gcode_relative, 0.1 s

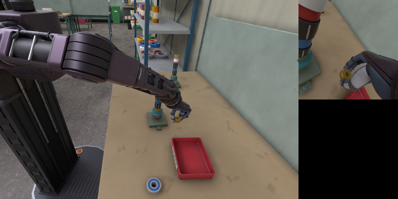R 601 -21 82, 0 0 -100, 79 62 0, 22, tips 12 20 104, 20 54 105, 6 55 105, -9 36 47, -18 35 43. Camera 521 -537 506, -7 83 -55, 99 11 3

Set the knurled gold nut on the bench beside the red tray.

G91 G1 X2.6 Y-1.9 Z-14.5 A-0.1 B0.1 C-2.2 S7.1
